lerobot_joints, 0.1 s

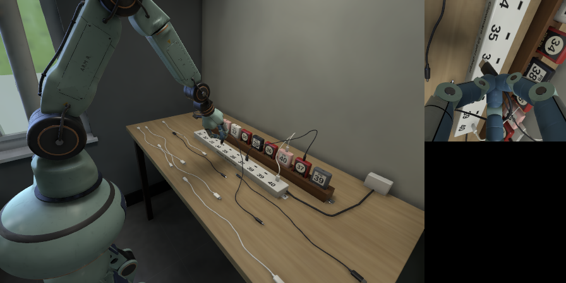R joints 0 22 119 -1 3 12, 545 -5 150, 51 -1 -86, 84 -19 51, 0, tips 0 -7 147, 7 4 146, -7 3 147. Torso joints 314. Base. Camera 28 -621 556, 53 70 -48, 81 -59 3
{"j1.pos": 0.4, "j2.pos": 21.8, "j3.pos": 119.4, "j4.pos": -1.3, "j5.pos": 3.1, "j6.pos": 11.7, "grip.pos": 0, "thumb_x.pos": 0.0, "thumb_y.pos": -6.9, "thumb_z.pos": 146.8, "index_x.pos": 6.9, "index_y.pos": 3.6, "index_z.pos": 146.1, "middle_x.pos": -7.3, "middle_y.pos": 3.1, "middle_z.pos": 146.7, "t1.pos": 314.4, "forward.pos": 0.0, "left.pos": 0.0, "turn_left.pos": 0.0}

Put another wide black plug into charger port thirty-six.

{"j1.pos": 1.8, "j2.pos": 26.6, "j3.pos": 116.5, "j4.pos": -5.7, "j5.pos": -3.4, "j6.pos": 7.5, "grip.pos": 0, "thumb_x.pos": 0.0, "thumb_y.pos": -0.9, "thumb_z.pos": 143.8, "index_x.pos": -0.2, "index_y.pos": 0.0, "index_z.pos": 142.3, "middle_x.pos": 0.4, "middle_y.pos": -0.3, "middle_z.pos": 142.7, "t1.pos": 314.4, "forward.pos": 0.0, "left.pos": 0.0, "turn_left.pos": 0.0}
